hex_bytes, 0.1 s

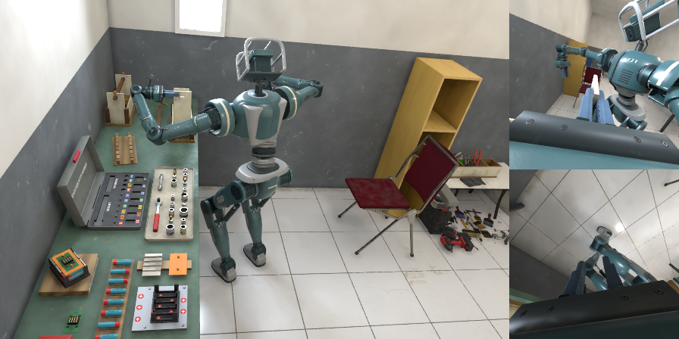R 174 1027 2210, -2 96 -26, 95 -6 -31, 31. L -325 847 1922, 98 0 17, 17 0 -98, 7. Base. Camera 1143, 6 56 83, 99 -11 0

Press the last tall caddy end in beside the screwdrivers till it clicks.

800800800800800800B6D7DE8088038007F1805FFF800800800
